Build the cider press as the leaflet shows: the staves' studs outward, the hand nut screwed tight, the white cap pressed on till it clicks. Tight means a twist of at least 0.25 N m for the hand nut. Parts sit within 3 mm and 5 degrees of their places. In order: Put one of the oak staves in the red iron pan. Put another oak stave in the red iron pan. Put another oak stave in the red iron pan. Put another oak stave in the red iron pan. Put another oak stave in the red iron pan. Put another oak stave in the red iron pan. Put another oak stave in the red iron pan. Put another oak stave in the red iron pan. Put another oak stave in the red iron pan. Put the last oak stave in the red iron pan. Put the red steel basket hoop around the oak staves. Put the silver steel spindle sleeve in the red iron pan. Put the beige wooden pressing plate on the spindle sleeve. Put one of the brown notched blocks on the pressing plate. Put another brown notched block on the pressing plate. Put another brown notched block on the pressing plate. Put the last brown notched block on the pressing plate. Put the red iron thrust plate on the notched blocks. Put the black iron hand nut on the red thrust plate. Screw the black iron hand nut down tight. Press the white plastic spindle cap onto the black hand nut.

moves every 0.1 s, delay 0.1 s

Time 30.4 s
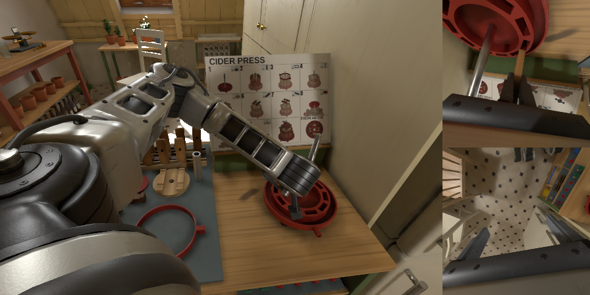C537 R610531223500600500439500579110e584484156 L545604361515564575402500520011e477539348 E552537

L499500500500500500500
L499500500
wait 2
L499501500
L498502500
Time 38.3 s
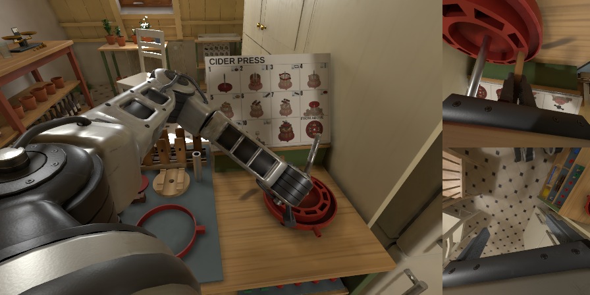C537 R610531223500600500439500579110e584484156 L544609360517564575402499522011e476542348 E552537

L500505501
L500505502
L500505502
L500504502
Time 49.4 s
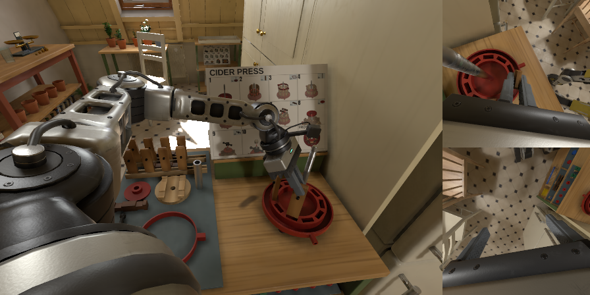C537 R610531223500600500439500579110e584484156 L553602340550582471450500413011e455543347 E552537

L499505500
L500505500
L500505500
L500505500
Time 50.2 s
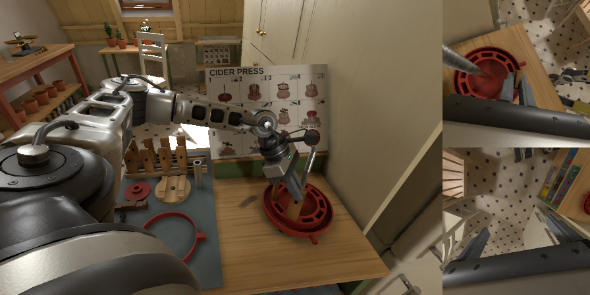C537 R610531223500600500439500579110e584484156 L553606340550581471450500413011e455545346 E552537

L500505500
L500505500
L500505501
L500505501
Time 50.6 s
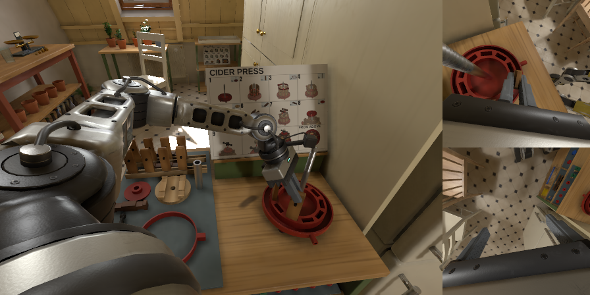C537 R610531223500600500439500579110e584484156 L553609340550582471450500413011e456545346 E552537

L500504500
L500503500
hold
hold
L500500500
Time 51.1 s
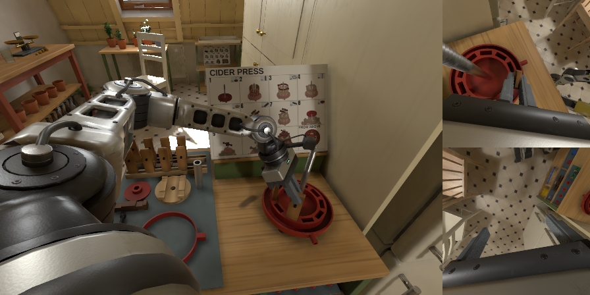C537 R610531223500600500439500579110e584484156 L553610340550582471450500413011e456546346 E552537

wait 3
L500500500500500500514
L500500500500500500513
hold
hold
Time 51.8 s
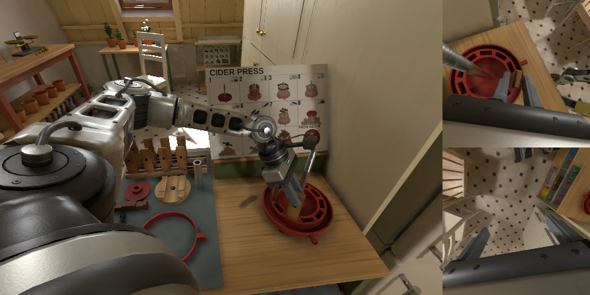C537 R610531223500600500439500579110e584484156 L553610340550582471450500413024e456546346 E552537

L499495501
L496483502
L492475505501494502500
L485475512503481506500
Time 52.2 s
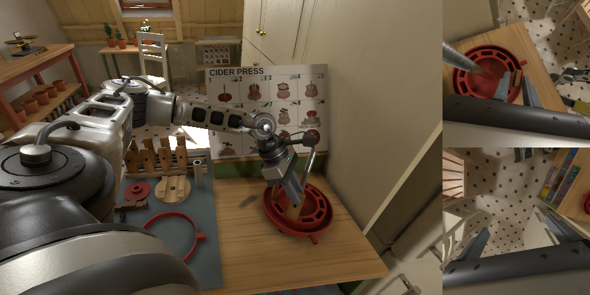C537 R610531223500600500439500579110e584484156 L552607340550582471450500413024e455545346 E552537

L480480517503471509500
L475486519502467510500
L472491520501466511510
L470495520499466512500
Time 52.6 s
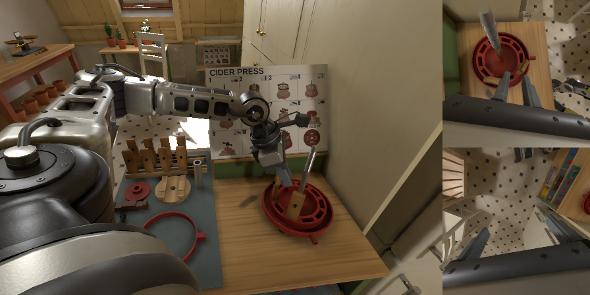C537 R610531223500600500439500579110e584484156 L543598347547588494486500401024e446539345 E552537

L470497519498466511500
L469498519497465511500
L469498519495466510500
L469499518494466510500
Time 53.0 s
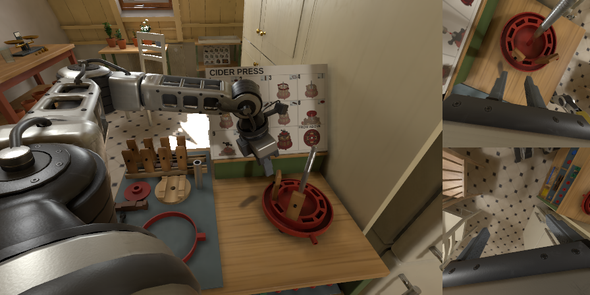C537 R610531223500600500439500579110e584484156 L530596356529595512538500408034e442537343 E552537

L469501516493466509500
L469501516492466508500
L469500516491466507500
L470500515490466505500
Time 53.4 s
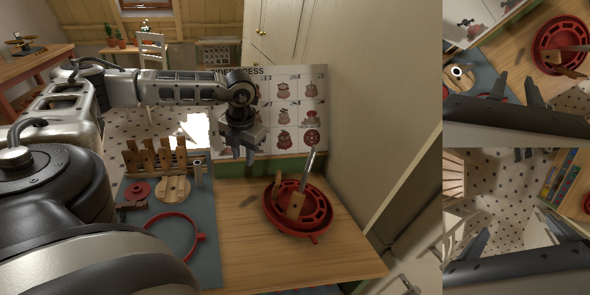C537 R610531223500600500439500579110e584484156 L516596363509599511580500440034e440537343 E552537

L471500514490467504500
L471500514489467503500
L472500514489466502500
L473500514489467500500
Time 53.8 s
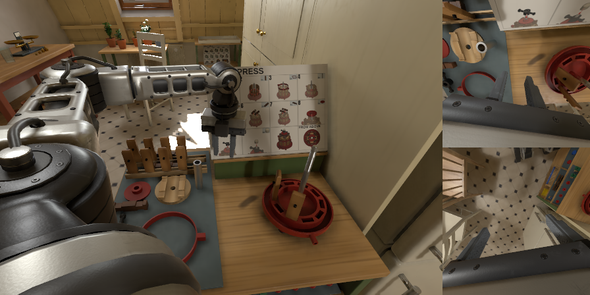C537 R610531223500600500439500579110e584484156 L503595370500600497599500488034e437536341 E552537

L474499514489467498500
L474499515490466497500
L475500515490467496500
L476499516491467494500
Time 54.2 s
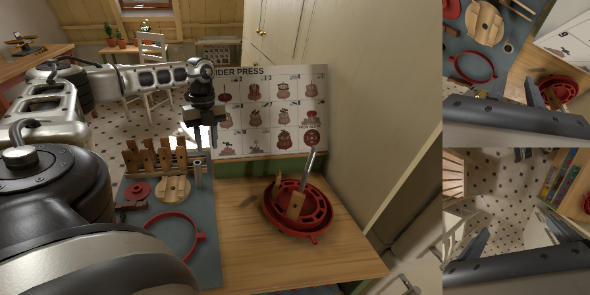C537 R610531223500600500439500579110e584484156 L491595377508598482592500540034e433536339 E552537

L476499517492466493500
L476499517493466492500
L476499518494467491500
L476498519495467490500
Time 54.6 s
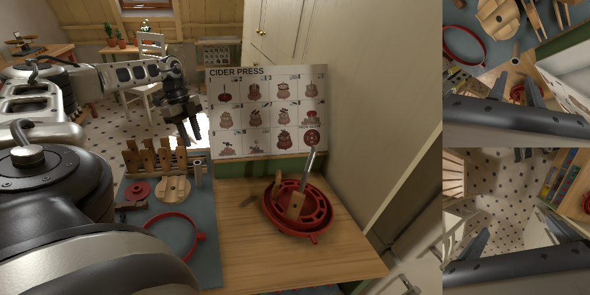C537 R610531223500600500439500579110e584484156 L480595384529593478560500580034e426535335 E552537

Re500500500 L475499520496467490500e483499486
L475500521498467490500
L479503520499470490500
L485510515500478493500
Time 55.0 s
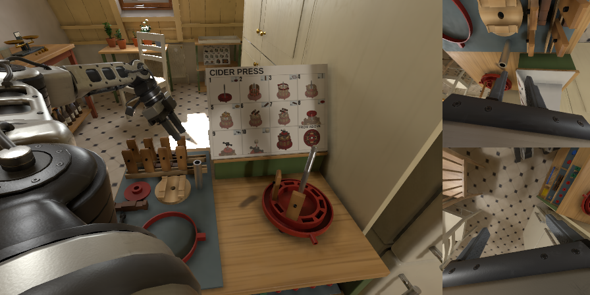C537 R610531223500600500439500579110e584484156 L469594393551586494512500599034e419534329 E552537

L492512510501487496500
L496508504
L499502501
hold
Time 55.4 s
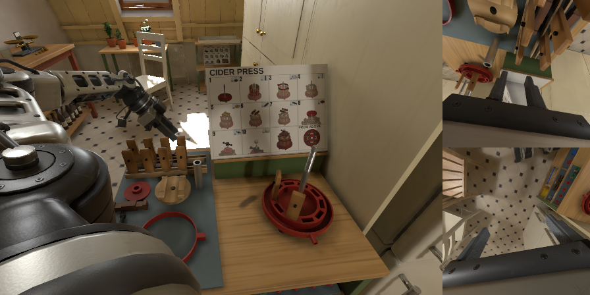C537 R610531223500600500439500579110e584484156 L465598398557582506489500599034e417533327 E552537

hold
R500501500 L500502500
R500507500e500507500 L500507500e500508500
R500514500e500515500 L500514500e500516500
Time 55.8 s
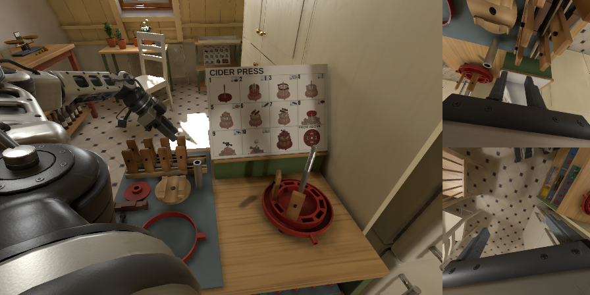C537 R610531223501600500439500579110e584484156 L465599398557582506489500599034e417533327 E552537

R500517500e500518500 L500517500e499519500
R500514500e500515500 L500515500e500516500
R500508500e500508500 L500508500e500509500
hold
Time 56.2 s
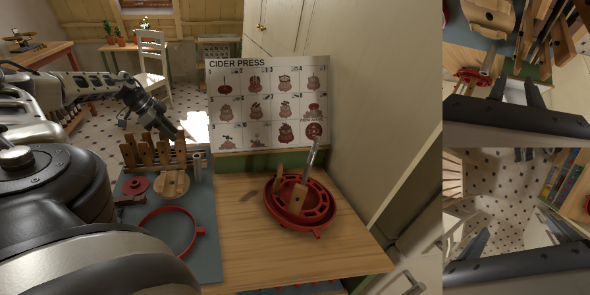C537 R610531223500600500439500579110e584484156 L465598398557582506490500599034e417533327 E552537

hold
hold
hold
L503508500
L506515500
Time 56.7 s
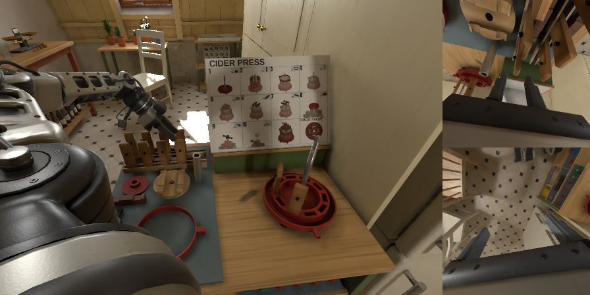C537 R610531223500600500439500579110e584484156 L465599398557582506489500599034e417534327 E552537

L506518501
L506516501
L504513501
L502510501
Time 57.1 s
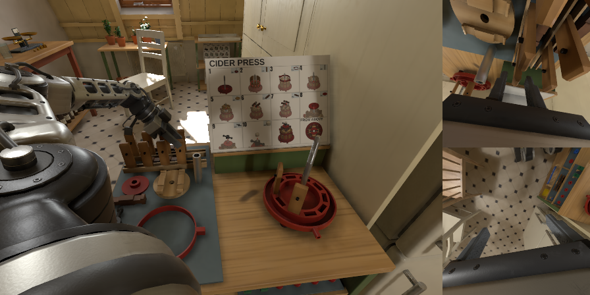C537 R610531223500600500439500579110e584484156 L468606398557582506490500599034e419535330 E552537

L501505500
L501501500500500500466
hold
L500500500
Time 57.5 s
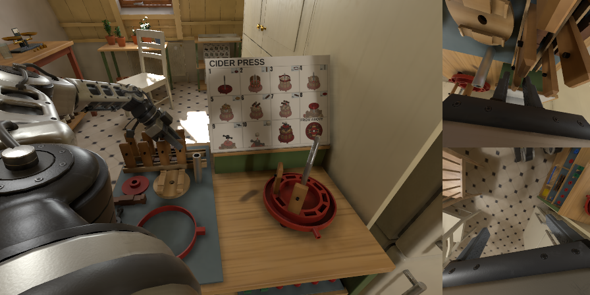C537 R610531223500600500439500579110e584484156 L468608398557582506490500599012e421535331 E552537

hold
L500498500
L500487500
L500475498
L501470488500502501500
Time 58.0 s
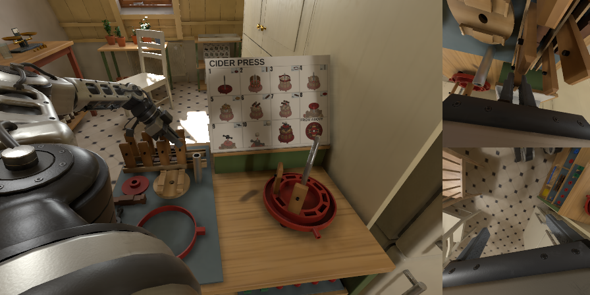C537 R610531223500600500439500579110e584484156 L468606398557582506490500599011e420535330 E552537

L502471476499506501500
L504477463499515501500
L507484452500524502500
L511488449500529502500e490500488
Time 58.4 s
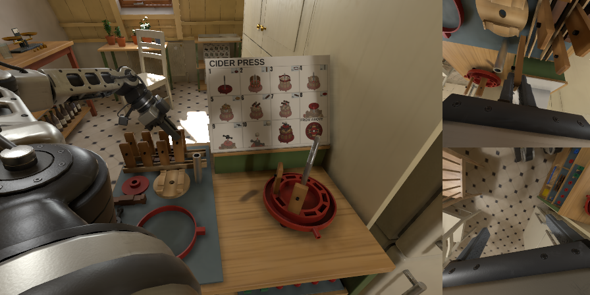C537 R610531223500600500439500579110e584484156 L469594388556583499501500600011e413532323 E552537

L517491451500530502500
L527493458500530501500
L536495466499530500500
L543496476499531499500
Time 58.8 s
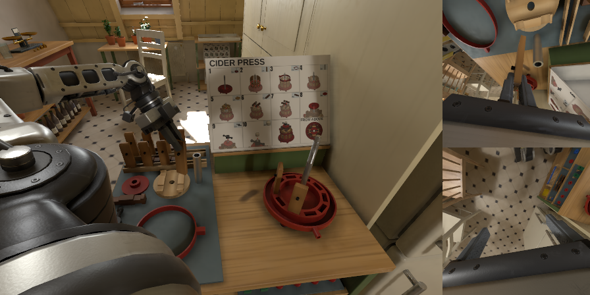C537 R610531223500600500439500579110e584484156 L477589367548585477544500590011e411531321 E552537

L547496483499531498500
L547497486498531498500
L547497486497530498500
L547497485498520499500
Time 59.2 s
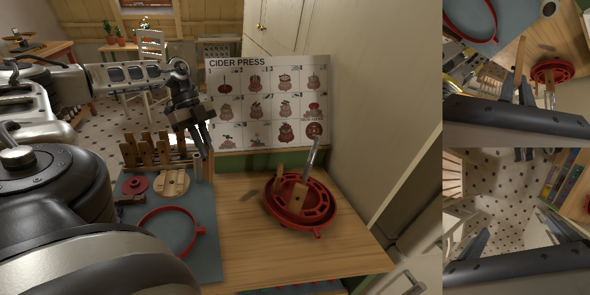C537 R610531223501600500439500579110e584484156 L496587358533583455580500559011e425534334 E552537

L547498485500510500500
L548499486
L549500487e533501513
L548502490500500499500
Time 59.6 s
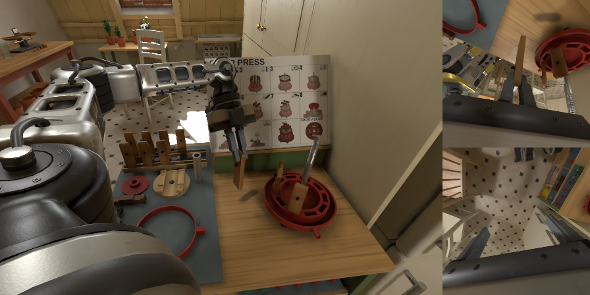C537 R610531223501600500439500579110e584484156 L518587352523582448591501541011e443537344 E552537

L546504493
L540507495
L534510496
L523513497
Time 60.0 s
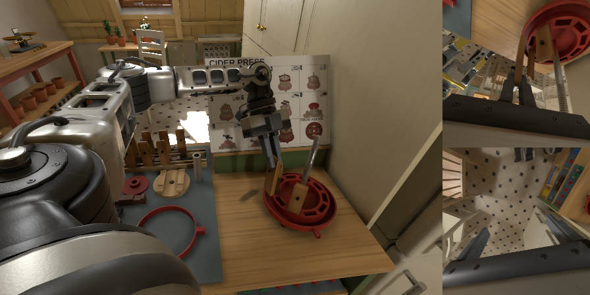C537 R610531223501600500439500579110e584484156 L538588348523582448591500541011e459539348 E552537

L514515498
L506510499
hold
hold
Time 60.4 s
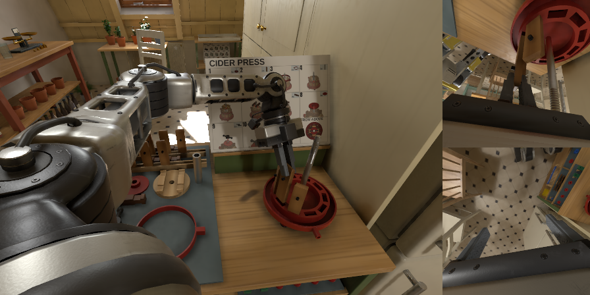C537 R610531223500600500439500579110e584484156 L545594347523582448591500541011e466541348 E552537

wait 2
L500500500
L500502500
L501504500
L501504500499500500500
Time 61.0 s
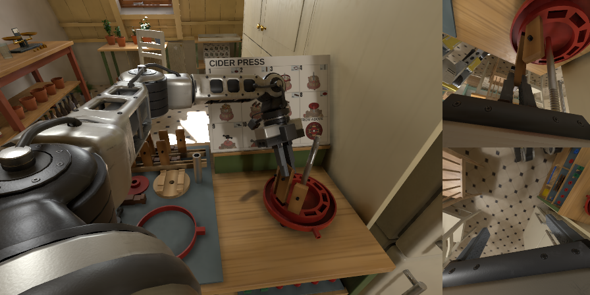C537 R610531223500600500439500579110e584484156 L545594347524582448591500541011e465541348 E552537

L500504500
L500505500
L500505500
L500505500
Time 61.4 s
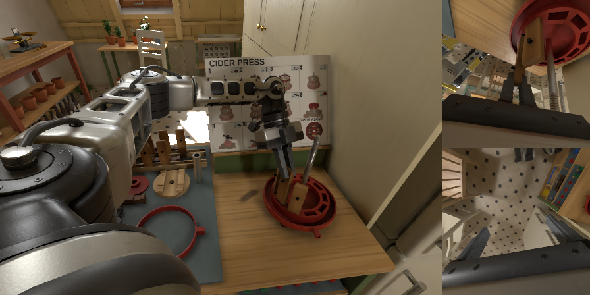C537 R610531223500600500439500579110e584484156 L545596347524582447591500541011e466542348 E552537

L500505500
L500506500
L500505500
L500505500
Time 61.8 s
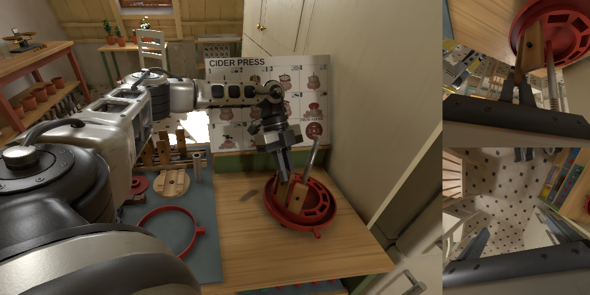C537 R610531223500600500439500579110e584484156 L545599347524582447591500541011e466543348 E552537

L500505500
L500505500
L500505500
L500505500
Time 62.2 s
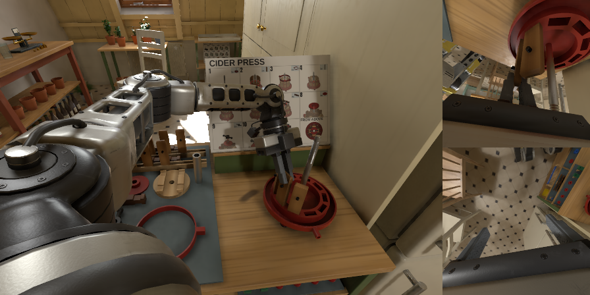C537 R610531223500600500439500579110e584484156 L545601347524582447591500541011e467544348 E552537

L500504500
hold
hold
L500500500500500500514
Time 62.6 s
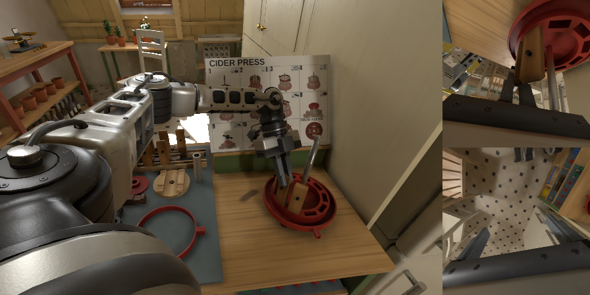C537 R610531223500600500439500579110e584484156 L545602347524582447591500541011e467544348 E552537

L500500500500500500513
hold
hold
L500498500
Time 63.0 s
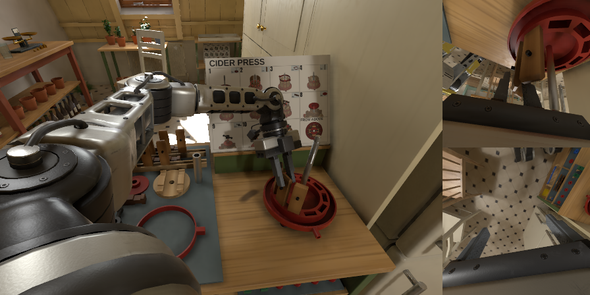C537 R610531223500600500439500579110e584484156 L545602347524582447591500541024e467544348 E552537

L498486503
L495474507500499500500
L484471512501493500500
L472475518502487501500
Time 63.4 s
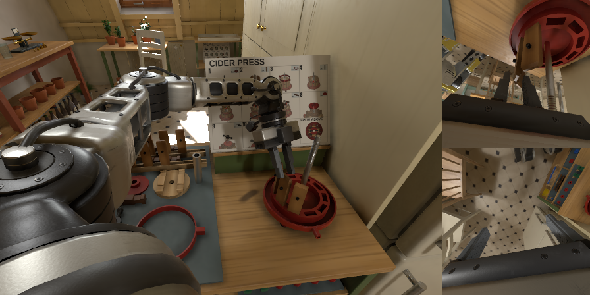C537 R610531223500600500439500579110e584484156 L543595349525582448590500543024e465542348 E552537

L461483522502483501500
L455491524502482501510
L453498524502482502500
L452501524501482502500
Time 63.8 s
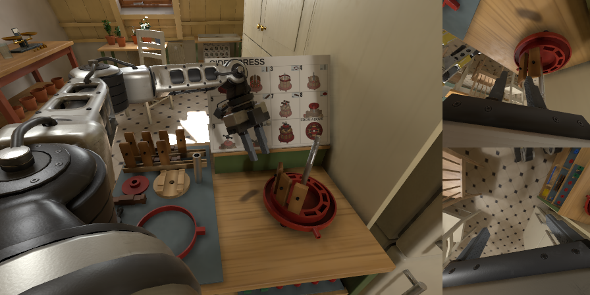C537 R610531223500600500439500579110e584484156 L526588359536584459576499565034e447538345 E552537

L451503524501482502500
L451504524502482502500
L451504524502482503500
L451503524501482503500
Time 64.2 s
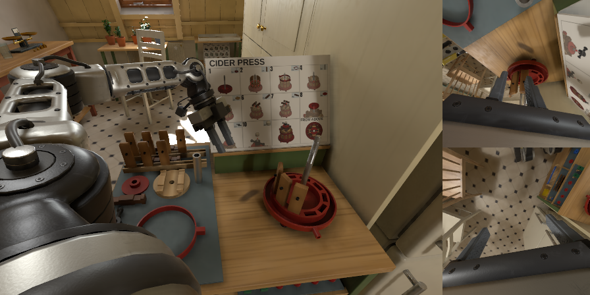C537 R610531223500600500439500579110e584484156 L504590370543586473555499584034e429535337 E552537

L450504524501482503500
L450504524501482503500e479497483
L450504523501482502500e482500485
L450503524501482502500
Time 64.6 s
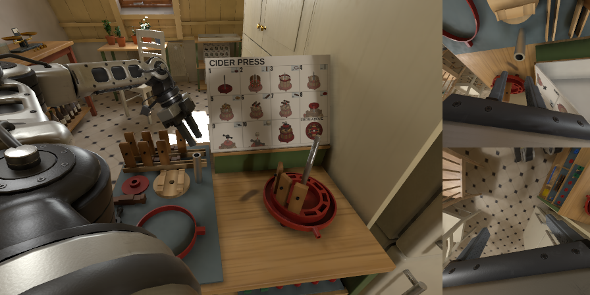C537 R610531223500600500439500579110e584484156 L482591381545588486529500596034e419533329 E552537

L451503523500482503500
L453504522500482503500
L458505521500484503500
L464507517500487502500
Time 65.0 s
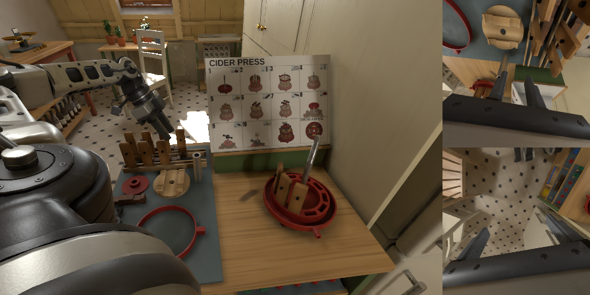C537 R610531223500600500439500579110e584484156 L460593391544590499502500600034e414532324 E552537

L475511512500491502500
L485515508500495501500
L495510505501498501500
L499503502
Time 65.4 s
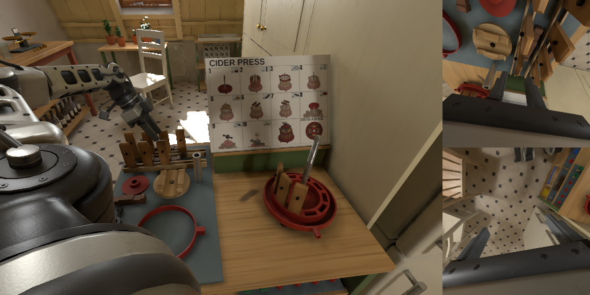C537 R610531223500600500439500579110e584484156 L450598396542591504490500599034e414532325 E552537

L500500500500500500500
hold
hold
L503508500
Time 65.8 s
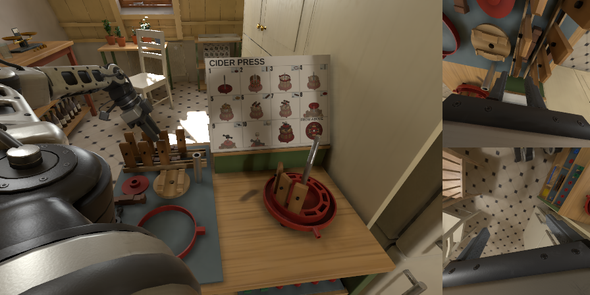C537 R610531223500600500439500579110e584484156 L450598396542591504490500599034e415532325 E552537

L505516501
L505518501
L504517501
L503514501
